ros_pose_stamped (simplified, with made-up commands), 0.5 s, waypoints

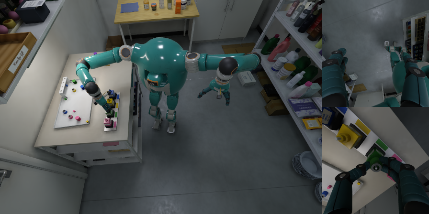R 408 -299 964, 0 1 -100, 45 89 1, 19, tips 0 -18 145, 12 17 146, -12 18 146. L 308 388 1193, 0 0 -100, 0 -100 0, 126, tips 0 75 145, 12 -74 147, -12 -74 147. Base. Camera 818 278 1874, -49 -19 -85, -28 96 -5
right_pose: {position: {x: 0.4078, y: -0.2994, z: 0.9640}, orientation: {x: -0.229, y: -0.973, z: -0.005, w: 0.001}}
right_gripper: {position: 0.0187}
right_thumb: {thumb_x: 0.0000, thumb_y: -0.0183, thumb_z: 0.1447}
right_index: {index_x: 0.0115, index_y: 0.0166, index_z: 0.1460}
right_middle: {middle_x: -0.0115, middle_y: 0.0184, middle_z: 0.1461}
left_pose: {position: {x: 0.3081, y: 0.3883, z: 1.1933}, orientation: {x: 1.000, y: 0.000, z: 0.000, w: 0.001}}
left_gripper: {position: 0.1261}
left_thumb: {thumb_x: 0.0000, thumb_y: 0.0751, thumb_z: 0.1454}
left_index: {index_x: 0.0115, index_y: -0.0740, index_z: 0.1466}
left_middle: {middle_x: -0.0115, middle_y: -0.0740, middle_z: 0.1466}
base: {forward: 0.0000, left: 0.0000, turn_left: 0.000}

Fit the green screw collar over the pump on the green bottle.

right_pose: {position: {x: 0.4076, y: -0.2989, z: 0.9629}, orientation: {x: -0.620, y: -0.785, z: -0.003, w: 0.003}}
right_gripper: {position: 0.0038}
right_thumb: {thumb_x: 0.0000, thumb_y: 0.0117, thumb_z: 0.1288}
right_index: {index_x: 0.0115, index_y: -0.0079, index_z: 0.1353}
right_middle: {middle_x: -0.0115, middle_y: -0.0074, middle_z: 0.1352}
left_pose: {position: {x: 0.3084, y: 0.3880, z: 1.1933}, orientation: {x: 1.000, y: 0.000, z: 0.000, w: 0.001}}
base: {forward: -0.0001, left: 0.0000, turn_left: 0.000}
